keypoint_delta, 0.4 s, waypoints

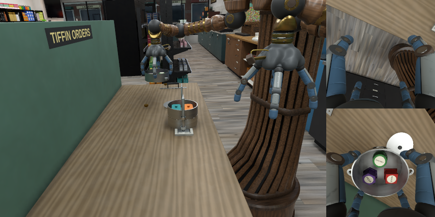R -55 319 1417, -1 100 1, -11 1 -99, 153, tips 0 -87 179, 85 0 179, 0 86 179, -88 0 179. L 344 259 666, 0 100 0, -91 0 41, 195, tips 0 110 179, 110 0 179, 0 -110 179, -110 0 179. Base. Camera 537, -2 38 93, 100 5 0

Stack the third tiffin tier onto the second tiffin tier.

R553459369542502473460499524t500524499i463500497m500463497r538500498 L500500500 B500500500
